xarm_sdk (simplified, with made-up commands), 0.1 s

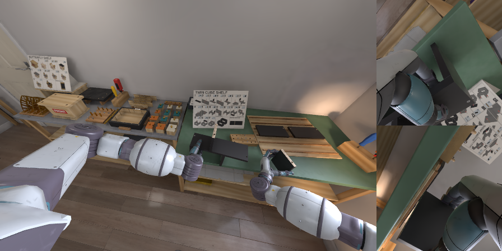R 586 -471 76, 32 -95 1, 95 32 0, 104, tips 22 -3 154, 30 121 155, 6 121 155. L 605 23 125, 98 -18 0, 0 0 100, 10, tips 22 -41 153, 30 -71 154, 5 -71 153. Base. Camera 129 14 756, 70 12 -71, 17 -99 0
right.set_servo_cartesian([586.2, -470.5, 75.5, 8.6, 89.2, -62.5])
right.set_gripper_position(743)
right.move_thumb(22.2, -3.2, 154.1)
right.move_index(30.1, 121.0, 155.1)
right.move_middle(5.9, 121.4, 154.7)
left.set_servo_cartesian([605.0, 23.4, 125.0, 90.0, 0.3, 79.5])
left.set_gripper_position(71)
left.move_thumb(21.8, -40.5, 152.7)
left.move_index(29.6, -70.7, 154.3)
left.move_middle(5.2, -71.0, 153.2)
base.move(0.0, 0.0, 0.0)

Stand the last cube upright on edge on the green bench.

right.set_servo_cartesian([585.7, -470.1, 71.8, 9.6, 89.2, -61.5])
right.set_gripper_position(636)
right.move_thumb(23.1, 39.8, 154.0)
right.move_index(29.5, 92.1, 157.1)
right.move_middle(5.9, 105.5, 154.7)
left.set_servo_cartesian([604.9, 23.0, 125.0, 89.9, 0.3, 79.4])
left.set_gripper_position(0)
left.move_thumb(22.9, -55.6, 148.0)
left.move_index(29.1, -62.9, 152.3)
left.move_middle(5.8, -65.7, 151.0)
base.move(0.1, -0.1, 0.0)
